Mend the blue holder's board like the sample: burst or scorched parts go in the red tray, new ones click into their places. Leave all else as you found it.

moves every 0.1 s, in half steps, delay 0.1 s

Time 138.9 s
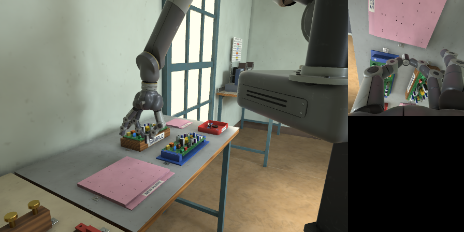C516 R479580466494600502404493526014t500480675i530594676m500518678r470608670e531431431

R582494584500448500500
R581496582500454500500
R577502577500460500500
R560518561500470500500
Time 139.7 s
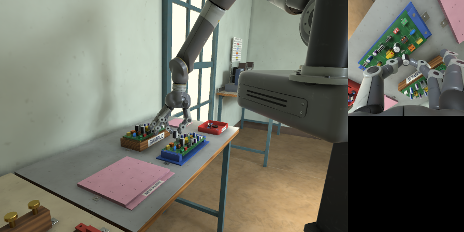C516 R505585492493600498403493475014t500480675i530594676m500518678r470608670e558439453

R500530500
R500516500
R500504500
hold
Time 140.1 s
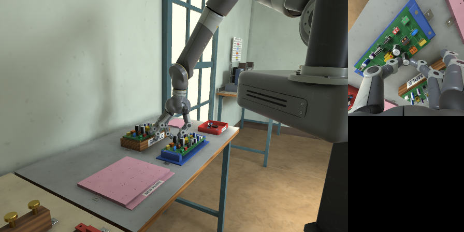C516 R505591492493600498403493475014t500480675i530594676m500518678r470608670e556443455

hold
R500500500500498500500
R501502498
R501504498
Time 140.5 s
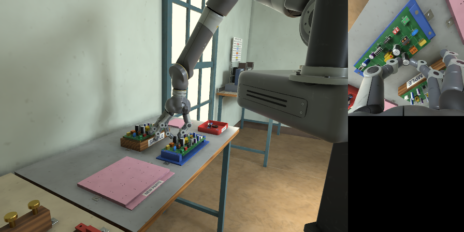C516 R505591492493600499404493474014t500480675i530594676m500518678r470608670e556443455

R500506500
R500506500
R500504500
R500502500
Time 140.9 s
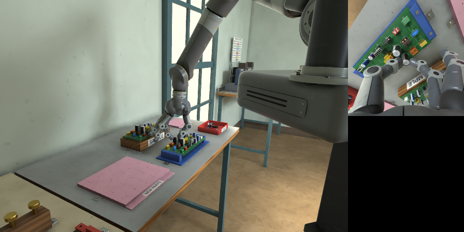C516 R506592492493600499404493474014t500480675i530594676m500518678r470608670e556444455

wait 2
R500504500
R500506500
R500510500
R500514500
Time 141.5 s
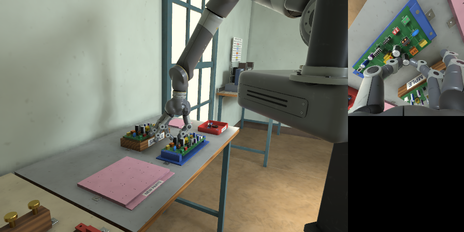C516 R505593492493600499404493474014t500480675i530594676m500518677r470608670e556444456

R501516498
R501518498
R498518499
hold
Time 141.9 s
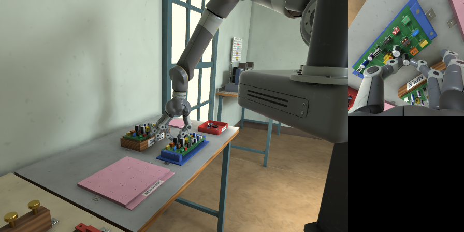C516 R506593492493600499404493475014t500481675i530594676m500518677r470608670e555445456

hold
R500508500t500512496m500481493
R500500500t500499500m500499500
R500498500t500499500m500501500
R500498500t500498500m500502500
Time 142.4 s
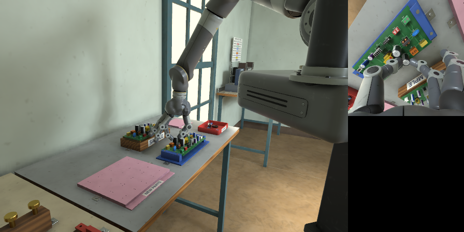C516 R506593492493600499404493474016t500480675i530594676m500519678r470608670e556444456

R500496500
R500492500t500499500i500502499m500501500r500501499
R502474501t500499499
R504456502502496501500
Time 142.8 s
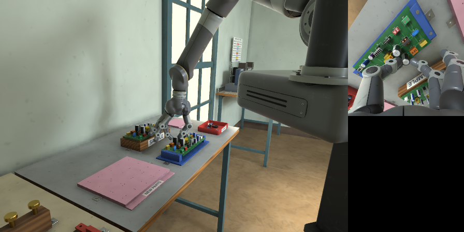C516 R506592492493600499404493474020t500477675i530595676m500521678r470608671e556444455

R510448510506476501500t500499500i500511494m500501500r500507495
R518450517513454500500t500499501i500515492r500510493
R525458522517438502500t500498501i500521488m500501500r500517487
R526468523518432505500i500514491m500501500
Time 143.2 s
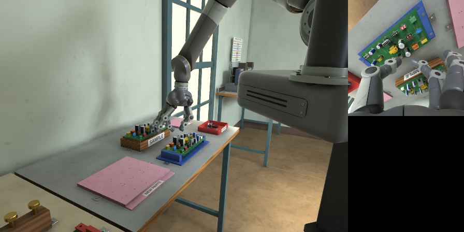C516 R507583494492600502408494462022t500477675i530601673m500522678r470606671e561436452

R529476527517436507500i500511492r500509493
R527480526512446507500i500508493
R523486521509462505500r500505496
R515492515505478503500i500504497r500505496
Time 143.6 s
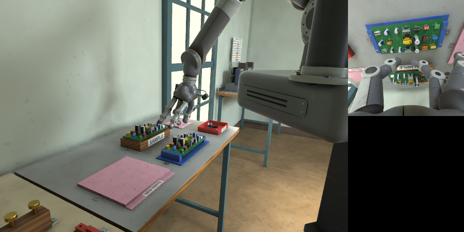C516 R514575500485598510441499419024t500475676i530620660m500523678r470619662e573432453

R508496506r500505496
hold
hold
Rr500502498
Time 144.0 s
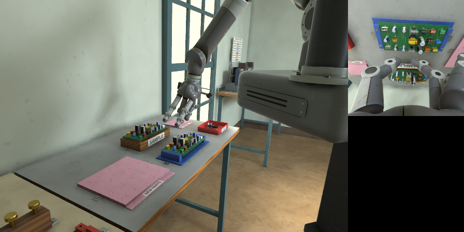C516 R516574502483598511449500414024t500475676i530625657m500523678r470624658e578432454

hold
hold
hold
hold
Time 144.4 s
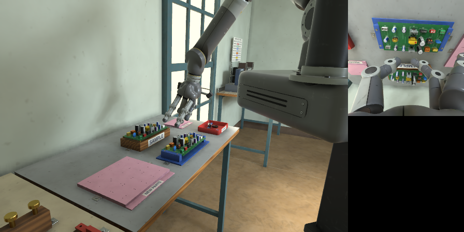C516 R516574502483598511449500414024t500475676i530624657m500523678r470623659e578432454

hold
hold
hold
hold
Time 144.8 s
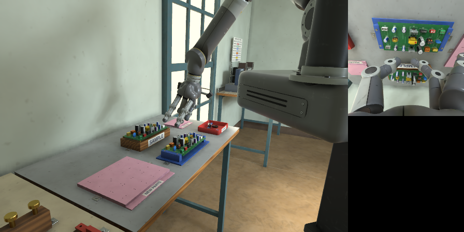C516 R516574502483598511449500414024t500475676i530624657m500523678r470623659e578432454

done
